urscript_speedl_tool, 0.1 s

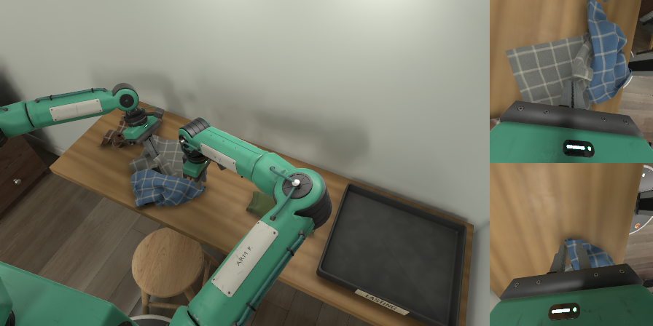R -135 879 578, -3 100 -8, -38 -9 -92, 22. L -295 872 686, 27 91 -30, -44 -16 -88, 2. Base. Camera 927, 0 80 60, 100 0 0

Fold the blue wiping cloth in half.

speedl(in_tool([-0.057, 0.034, -0.056, 0.15, 0.01, -0.28]), a=5) # right
rq_move(185) # right
speedl(in_tool([0.000, 0.000, 0.000, 0.00, 0.00, 0.00]), a=5) # left
rq_move(255) # left
set_base([0.000, 0.000, 0.00])
